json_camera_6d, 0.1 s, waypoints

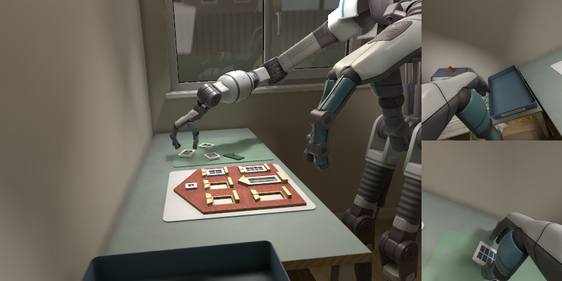R -114 21 1311, 4 96 26, -96 -3 27, 65, tips 21 15 153, 30 100 155, 6 101 154. L 204 7 391, 2 97 26, 95 -10 29, 119, tips 21 13 152, 30 -130 154, 6 -130 154. Base. Camera 418, -5 -96 -26
{"right": {"position": [-0.114, 0.021, 1.311], "rotation": [-0.269, 0.262, -0.927, -0.962, -0.029, 0.271], "gripper": 0.065, "thumb": [0.021, 0.015, 0.153], "index": [0.030, 0.100, 0.155], "middle": [0.006, 0.101, 0.154]}, "left": {"position": [0.204, 0.007, 0.391], "rotation": [-0.304, -0.239, 0.922, 0.953, -0.100, 0.288], "gripper": 0.119, "thumb": [0.021, 0.013, 0.152], "index": [0.030, -0.130, 0.154], "middle": [0.006, -0.130, 0.154]}, "base": [0.000, 0.000, 0.000]}

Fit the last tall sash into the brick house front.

{"right": {"position": [-0.115, 0.023, 1.317], "rotation": [-0.263, 0.264, -0.928, -0.964, -0.030, 0.264], "gripper": 0.065, "thumb": [0.021, 0.015, 0.153], "index": [0.030, 0.100, 0.155], "middle": [0.006, 0.101, 0.154]}, "left": {"position": [0.204, 0.007, 0.391], "rotation": [-0.304, -0.239, 0.922, 0.952, -0.101, 0.288], "gripper": 0.119, "thumb": [0.021, 0.013, 0.152], "index": [0.030, -0.130, 0.154], "middle": [0.006, -0.130, 0.154]}, "base": [0.000, 0.000, 0.000]}
